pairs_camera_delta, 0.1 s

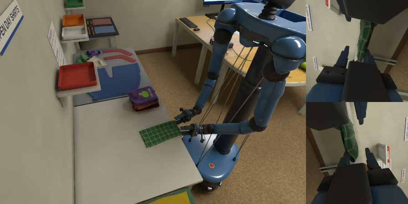R 172 143 1338, -82 35 -45, 6 -74 -67, 50. L 204 206 1277, -98 3 -18, -10 74 67, 48. Base. Camera 1023, 3 -73 -68

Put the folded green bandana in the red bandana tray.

R: position x=+1 y=-3 z=-2 rotation rx=+0.0 ry=+0.0 rz=-0.1 | L: position x=+2 y=-4 z=-3 rotation rx=-0.1 ry=+0.0 rz=+0.0 | base forward=+0 left=+0 turn_left=+0.0
